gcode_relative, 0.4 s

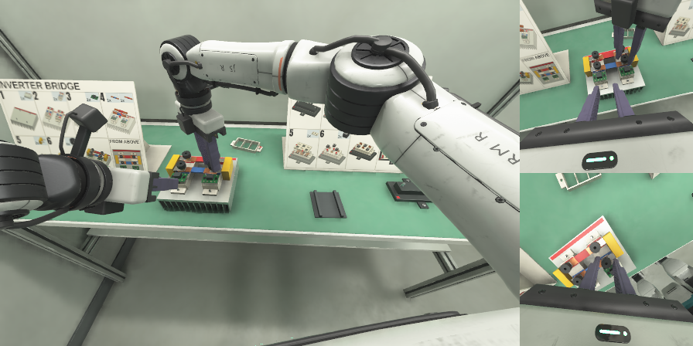R 538 65 111, 0 0 -100, -82 -57 0, 31. L 449 162 148, 62 -18 -77, -29 -96 0, 32. Base. Camera 149 -12 472, 67 -10 -73, -15 -99 0

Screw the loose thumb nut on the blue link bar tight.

T1 G91 G1 X0.0 Y0.0 Z-0.1 A-0.3 B-0.3 C46.6 S30.8
